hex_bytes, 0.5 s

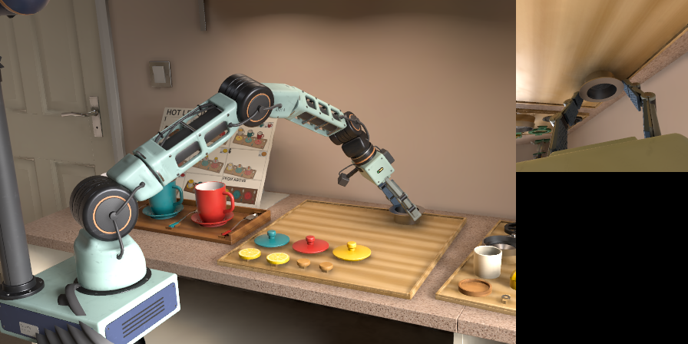R 349 567 1626, 57 81 14, -23 0 97, 91. Base. Camera 1411, -2 27 96, 100 6 0

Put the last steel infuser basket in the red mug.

7D382C6E480080080060A800800800
